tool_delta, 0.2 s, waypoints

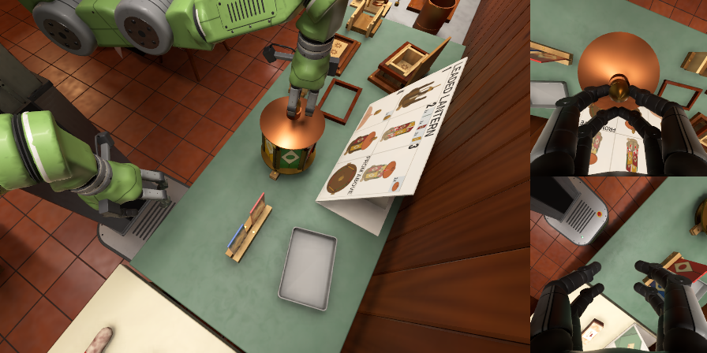R -249 491 179, 7 99 12, 96 -10 25, 47, tips 18 -32 147, 18 31 147, -18 31 147, -18 -31 147. L 82 455 391, 0 100 1, 27 0 96, 20, tips 18 18 146, 18 -18 146, -18 -5 145, -18 5 145. Base. Camera 703, -1 91 42, 100 1 0

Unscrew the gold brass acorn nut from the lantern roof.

R500501500500500500501t500500500i500500500m500500500r500500500 L509515499501500390486t500481492i500527487m500525484r500475484 B500500500
